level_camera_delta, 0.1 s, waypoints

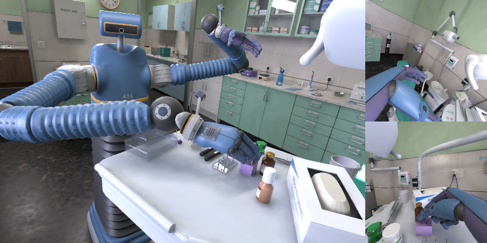R 192 263 483, 77 60 23, 49 -32 -82, 0, tips 17 41 143, 15 53 142, 7 34 70, -10 36 57. L 256 24 958, 16 42 -89, -97 -10 -22, 116, tips 15 27 139, 23 -111 142, 6 -111 142, -11 -112 137. Camera 306, 3 36 93, 100 -8 0

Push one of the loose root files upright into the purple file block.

R500502500501500500500t499511499i502486494m500500497r500499500 L501501500500500500500
